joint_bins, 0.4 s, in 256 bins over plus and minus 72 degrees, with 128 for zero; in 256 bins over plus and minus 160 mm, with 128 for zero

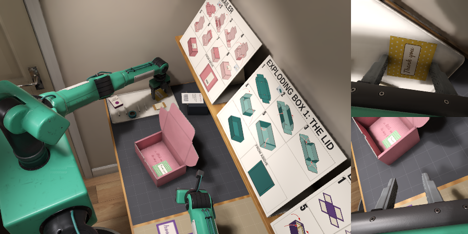R joints 69 51 -92 118 76 -41 3, 498 -82 162, 15 62 -77, 90 -40 -15, 45. L joints 56 34 -40 27 53 -78 85, 703 577 16, 0 0 -100, 98 18 0, 75. Torso joints 731. Base. Camera 141 -590 1335, 32 56 -76, 89 -46 4

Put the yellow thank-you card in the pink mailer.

128 128 128 128 128 128 128 105 126 136 127 146 131 119 136 169 129 128 128 128
